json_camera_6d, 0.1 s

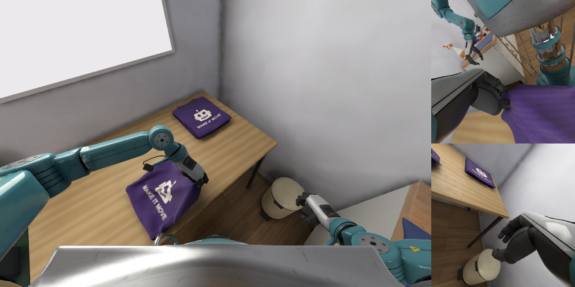R 306 236 507, 0 50 87, 0 -87 50, 26, tips 15 26 124, 21 68 125, 4 67 125. L -75 147 550, 0 62 79, -91 -33 26, 0, tips 15 -43 122, 23 -57 124, 5 -57 123. Base. Head 0 52. Camera 688, 0 -62 -79
{"right": {"position": [0.306, 0.236, 0.507], "rotation": [-1.000, 0.000, -0.001, -0.001, -0.866, 0.499], "gripper": 0.026, "thumb": [0.015, 0.026, 0.124], "index": [0.021, 0.068, 0.125], "middle": [0.004, 0.067, 0.125]}, "left": {"position": [-0.075, 0.147, 0.550], "rotation": [-0.422, 0.714, -0.559, -0.907, -0.333, 0.259], "gripper": 0.000, "thumb": [0.015, -0.043, 0.122], "index": [0.023, -0.057, 0.124], "middle": [0.005, -0.057, 0.123]}, "base": [0.000, 0.000, 0.000], "head": [0.000, 0.908]}

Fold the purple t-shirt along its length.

{"right": {"position": [0.305, 0.236, 0.507], "rotation": [-1.000, 0.000, -0.001, -0.001, -0.866, 0.500], "gripper": 0.026, "thumb": [0.015, 0.026, 0.124], "index": [0.021, 0.068, 0.125], "middle": [0.004, 0.068, 0.125]}, "left": {"position": [-0.090, 0.145, 0.526], "rotation": [-0.324, 0.745, -0.583, -0.946, -0.256, 0.199], "gripper": 0.000, "thumb": [0.020, -0.074, 0.104], "index": [0.019, -0.035, 0.113], "middle": [0.005, -0.047, 0.118]}, "base": [0.000, 0.000, 0.000], "head": [0.000, 0.908]}
